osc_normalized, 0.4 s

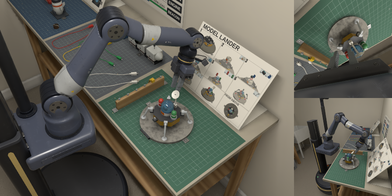R 527 -129 139, -36 -11 -93, -11 -98 16, 29. Base. Camera -36 -890 1096, 33 59 -74, 87 -49 -1

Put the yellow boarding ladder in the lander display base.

[-0.052, 0.325, -0.031, -0.316, -0.310, -0.595, 0.47, 0.000, 0.000, 0.000]
